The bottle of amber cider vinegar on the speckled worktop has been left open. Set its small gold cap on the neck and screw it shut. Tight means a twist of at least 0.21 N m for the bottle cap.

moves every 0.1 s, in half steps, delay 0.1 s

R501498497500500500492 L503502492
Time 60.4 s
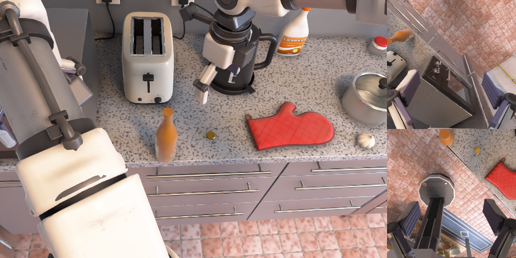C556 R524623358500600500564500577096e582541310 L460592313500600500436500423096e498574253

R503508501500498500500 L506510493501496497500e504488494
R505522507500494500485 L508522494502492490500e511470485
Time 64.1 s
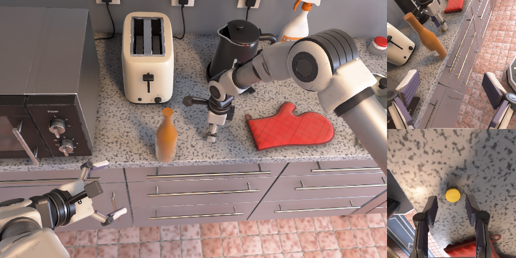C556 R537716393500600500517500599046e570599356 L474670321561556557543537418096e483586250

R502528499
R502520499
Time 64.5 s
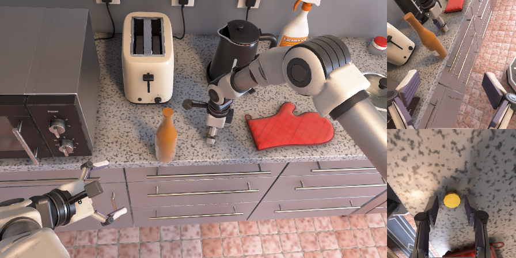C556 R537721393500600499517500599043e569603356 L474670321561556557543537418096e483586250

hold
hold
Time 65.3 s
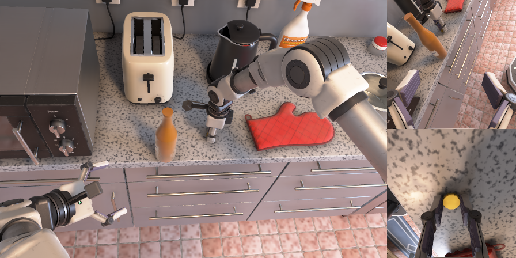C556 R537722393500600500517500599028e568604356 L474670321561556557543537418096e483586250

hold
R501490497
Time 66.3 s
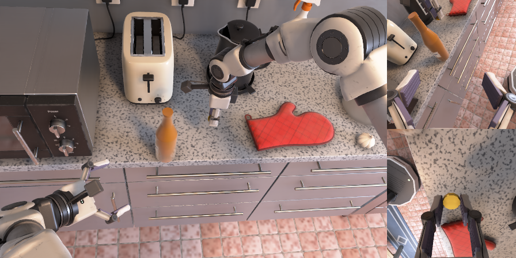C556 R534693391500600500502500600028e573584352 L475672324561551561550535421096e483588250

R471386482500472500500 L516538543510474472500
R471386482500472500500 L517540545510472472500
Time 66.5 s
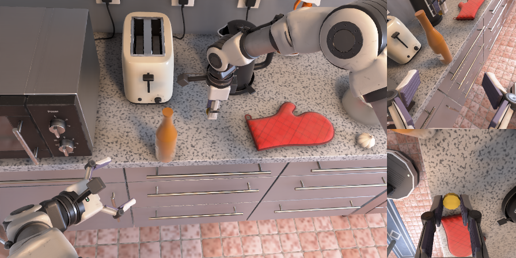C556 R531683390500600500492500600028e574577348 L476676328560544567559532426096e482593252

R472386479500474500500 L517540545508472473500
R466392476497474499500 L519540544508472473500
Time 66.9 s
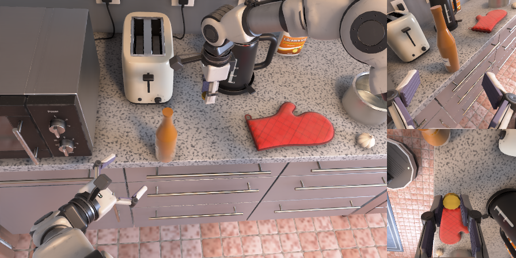C556 R525661386500600500474500597028e575566340 L480684338554529579576522439096e483605257

R422440455500472500500 L515542546510472472500
R413468448500474500500 L513538540510472472500
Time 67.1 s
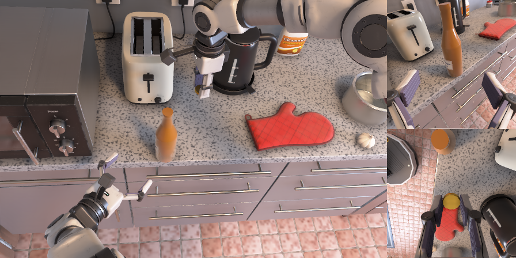C556 R519653383500600501465499594028e572563336 L481688342549522584583516447096e485611259

R413490448498472501500 L510532535508472473500
R427502455498476501500 L509522527507476475500
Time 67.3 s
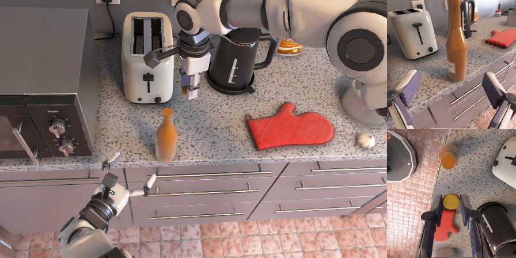C556 R510651379501600501457500590028e566564331 L482692347544516589589510455096e486618261

R447504468498482501500 L510514518505482481500
R472504479499490503500 L506506508503488488500
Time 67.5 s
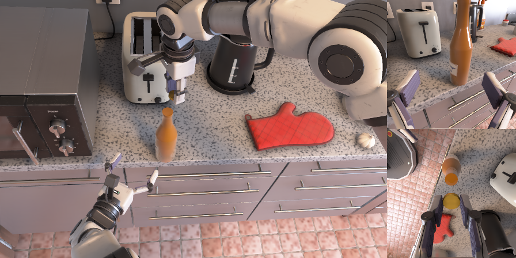C556 R503651375501600500450500586028e561567328 L483694349538511592592503461096e488622262

L503502503
L502500499502498499500
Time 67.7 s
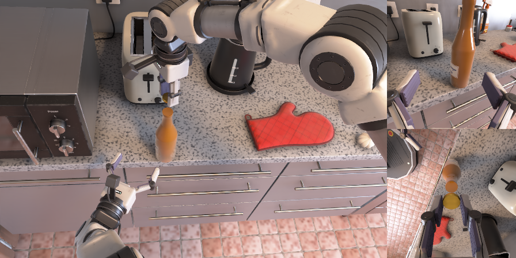C556 R500652373500600500447500585028e558568326 L483695350535508593594500465096e489624263

R501498497 L501498497
hold
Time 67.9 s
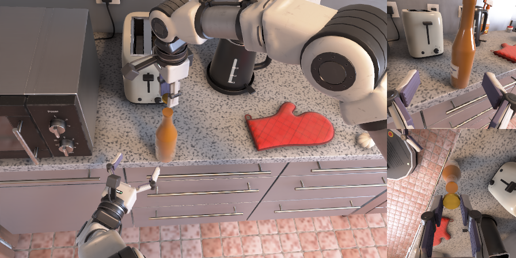C556 R501652373500600500447500585028e558568326 L484695350535508593594500465096e489625263

R501502497
R501520497
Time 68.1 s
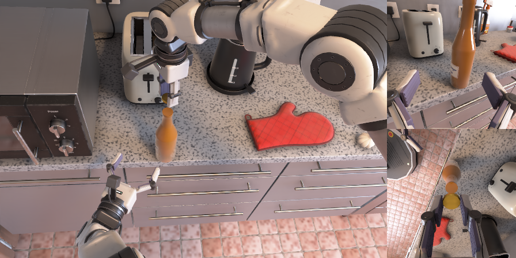C556 R500652373500600500447500585028e558568326 L484695350535508593594500465096e489625263

R504538498502500499500
R504550498
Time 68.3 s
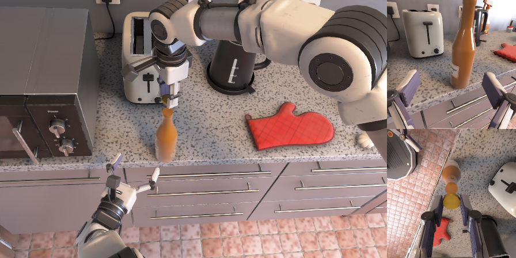C556 R500654373500600500447500585028e558569327 L483695350535508593594500465096e489625263

R502550499
R501540497
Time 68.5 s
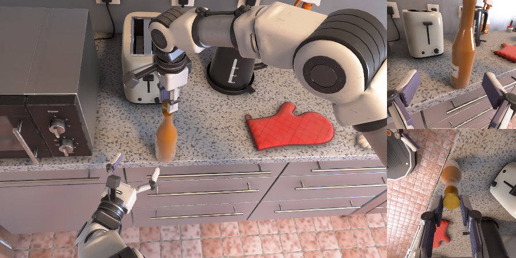C556 R501659374500600500447500585028e557571327 L483695350535508593594500465096e489625263

R503526497
R503514497
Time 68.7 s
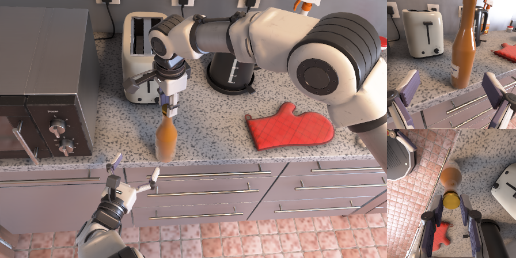C556 R500663374500600500447500585028e556573328 L483695350535508593594500465096e489625263

R503510497
R503508497
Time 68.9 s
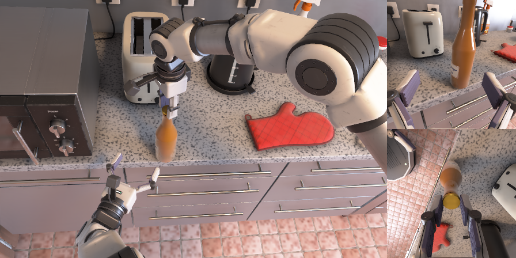C556 R501664374500600500447500585028e556573328 L483695350535508593594500465096e489625263

R501508497500504500500
R501504497500522500500
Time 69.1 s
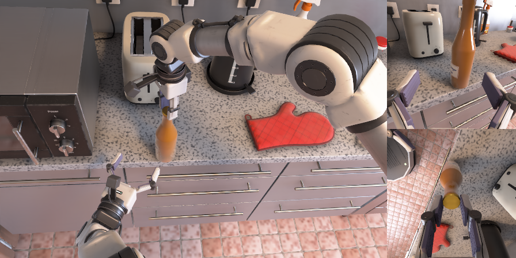C556 R501665374500600500447500585028e556574329 L484695350535508593594500465096e489625263

R501504497500544500500
R501504497500574500500
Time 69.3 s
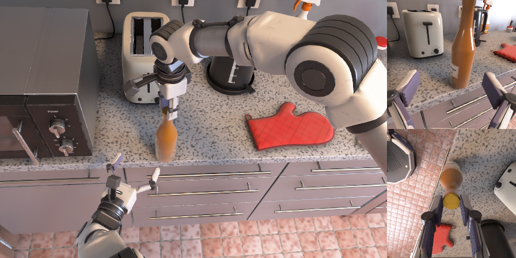C556 R501665374500600500455500589028e555574329 L484695350535508593594500465096e489625263

R501504497500596500500
R501504497502612499500
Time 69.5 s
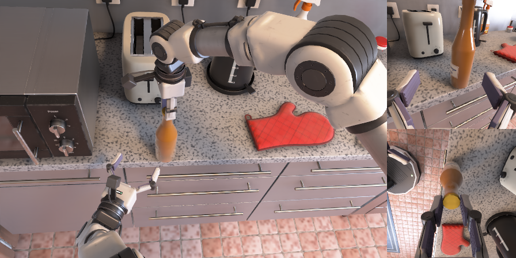C556 R501665374500600500479500598028e555574329 L484695350535508593594500465096e489625263

R501504497502618499500
R501504497500622500500
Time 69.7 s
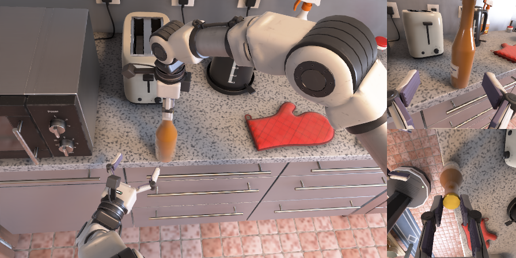C556 R501666374500600501516499599028e555574329 L484695350535508593594500465096e489625263

R501504497500622500500
R501504497500622500500
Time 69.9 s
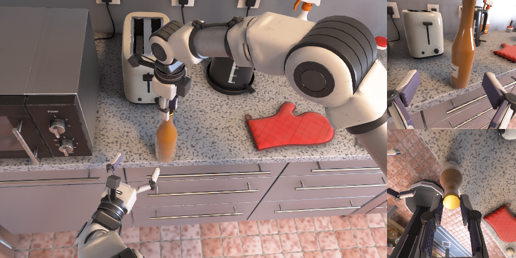C556 R501666373500600500553500585028e555574329 L484695350535508593594500465096e489625263

R501504497502622499500
R501504497502622499500
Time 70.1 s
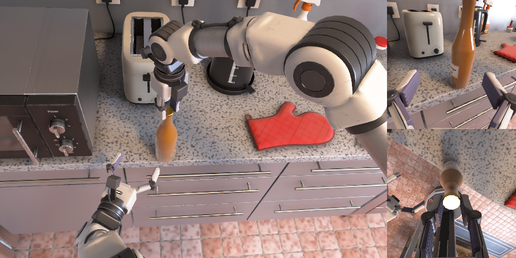C556 R501666373501600500582500557028e555574329 L483695350535508593594500465096e489625263

R501504497502622499500
R501504497501618502500
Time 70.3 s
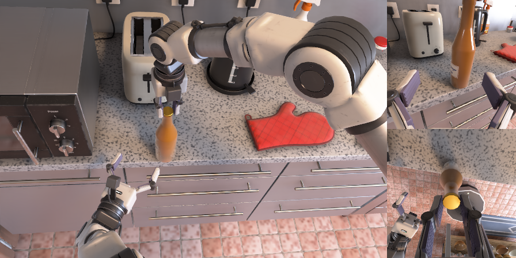C556 R501666373501600500598499520028e555574329 L483695350535508593594500465096e489625263

R501504497501612502500
R501504497500596500500
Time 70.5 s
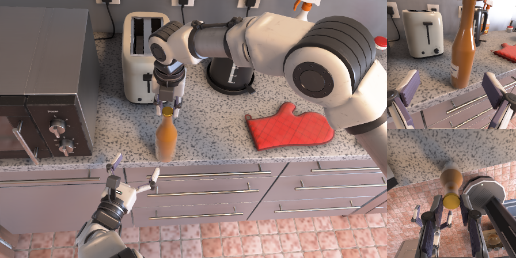C556 R500666373500600500598500482028e555574329 L483695350535508593594500465096e489625263

R501504497500578500500
R501504497502556499500
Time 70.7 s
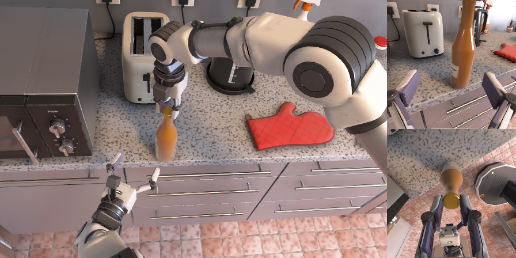C556 R500666373500600500588500453028e555574329 L484695350535508593594500465096e489625263

R501504497502538499500
R501504497500520500500
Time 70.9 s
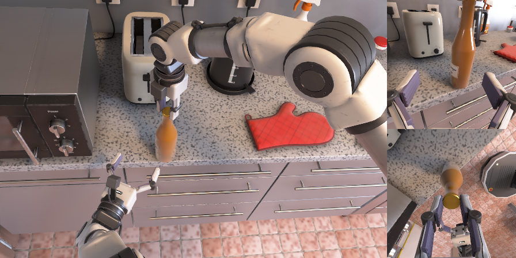C556 R500666373501600500579500439028e555574329 L484695350535508593594500465096e489625263

hold
hold
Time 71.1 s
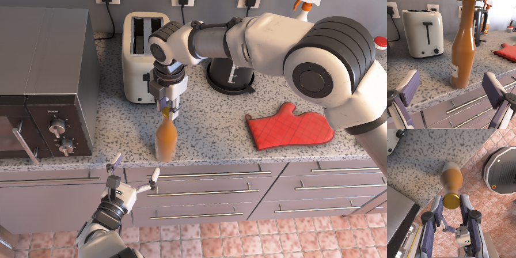C556 R500666373500600500576500435028e555575329 L484695350535508593594500465096e489625263

R503498497500502500500
R503492497
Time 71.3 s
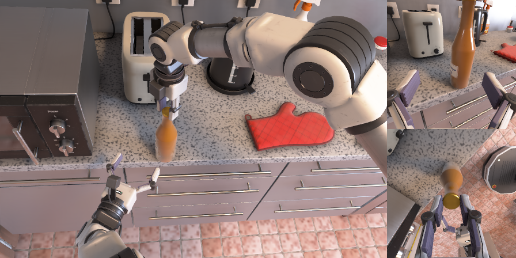C556 R500666373500600500576500434028e555575329 L484695350535508593594500465096e489625263

R501484497
R501478497
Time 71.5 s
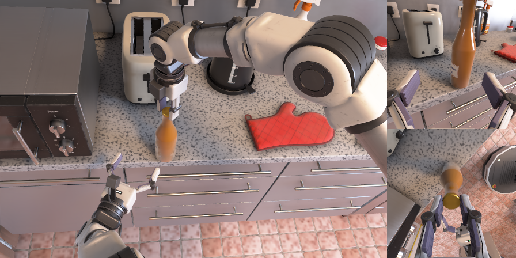C556 R500666373500600500575500434028e555574329 L483695350535508593594500465096e489625263

R502478495
hold
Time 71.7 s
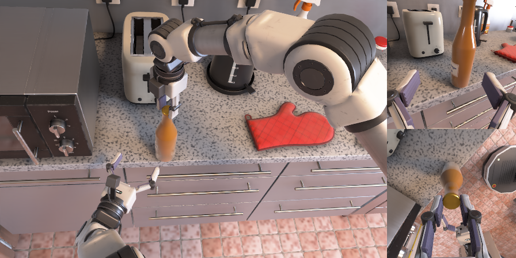C556 R500664374500600500575500434028e555574328 L483695351535508593594500465096e489625263

hold
hold
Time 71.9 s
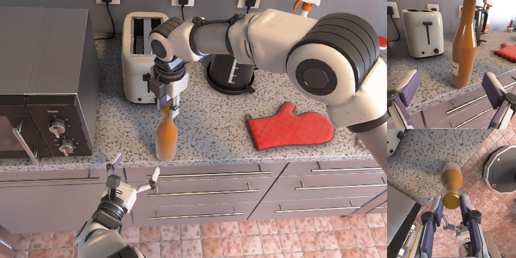C556 R501664373500600500575500434028e556573328 L484695350535508593594500465096e489624263

hold
R501494497
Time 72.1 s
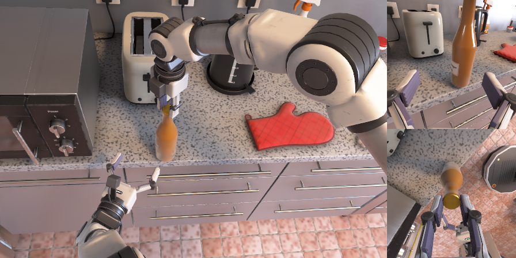C556 R500664373500600500575500434028e556573328 L483695350535508593594500465096e489624263

hold
hold
hold
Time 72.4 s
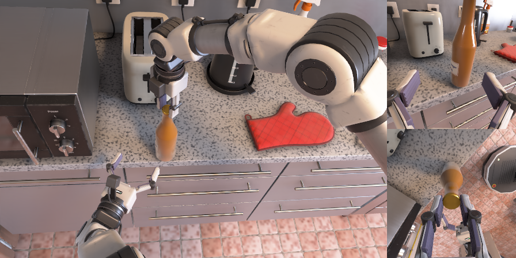C556 R500664374500600500575500434028e556573328 L483695350535508593594500465096e489624263

hold
R494494496 L505498507
R483494496 L510500518
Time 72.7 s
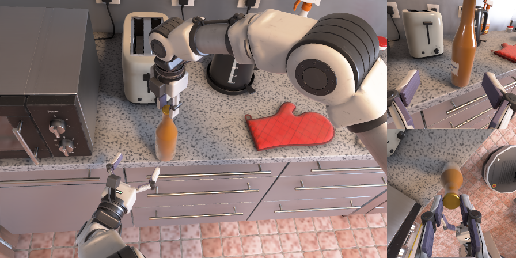C556 R500664374500600500575500434028e556573328 L483695350535508593594500465096e489624263

R472494497 L516504532
R464494496 L519506544
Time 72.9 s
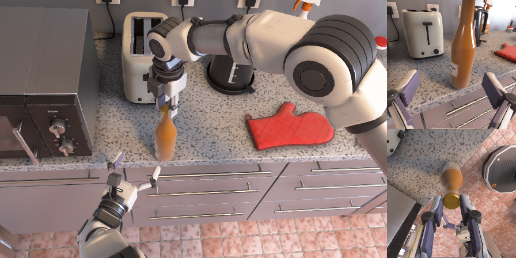C556 R499664374501600500575500434028e555574328 L484695352535508593594500465096e490626264

R464492496 L520510552
R468494496 L522508556
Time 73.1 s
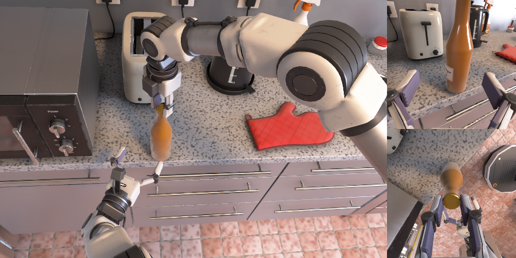C556 R496664374501600500575500434028e553577328 L486696357535508593594500465096e492629264

R481498495 L523508553
R491502495 L522506551
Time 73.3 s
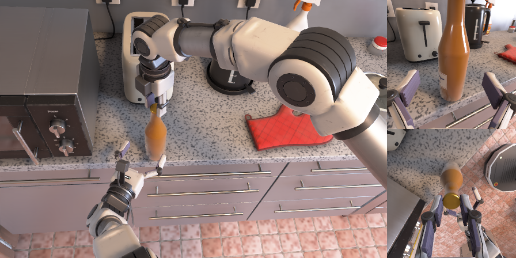C556 R492664374501600500575500434028e551580328 L488698363535508593593500464096e494634265

R500504496 L520506542
R502502495 L515504530
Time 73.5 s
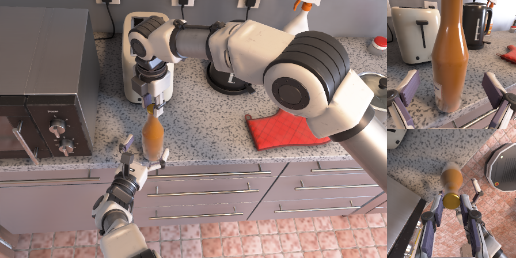C556 R491665374500600500575500434028e550581328 L490699368536508593593500464096e496639265

R502502495 L510502519
L507498510
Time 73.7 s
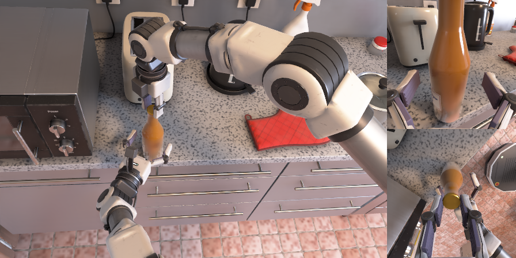C556 R491666374500600500575500434028e550582328 L491699372536508593593500464096e498645265

hold
hold
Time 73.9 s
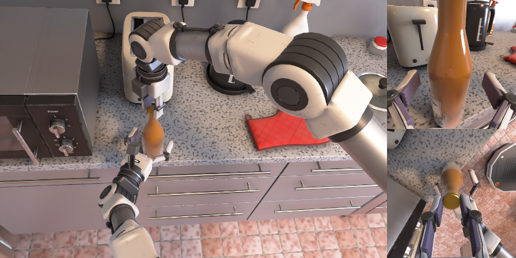C556 R491666374500600500575500434028e550582328 L492700374535508593594500465096e499648265

hold
L504496494500500500460
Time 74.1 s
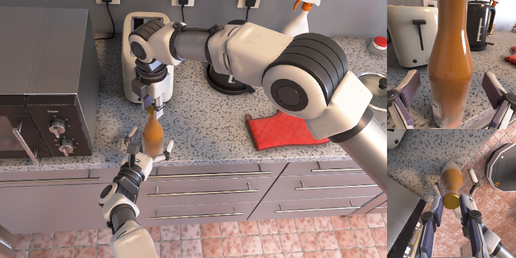C556 R491666374500600500575500434028e550582328 L492700374535508593594500465096e500649264

L504496494500500500460
L503496492500500500460
